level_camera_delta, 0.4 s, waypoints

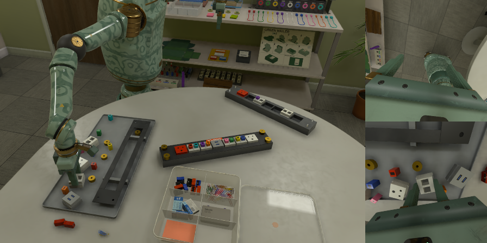R -352 727 642, -1 100 0, 9 0 -100, 36. L 216 530 1632, 0 100 0, -19 0 -98, 110. Base. Camera 763, 1 61 80, 100 -1 0

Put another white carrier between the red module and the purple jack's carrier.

R500490500500500500490 L500500500 B500500500
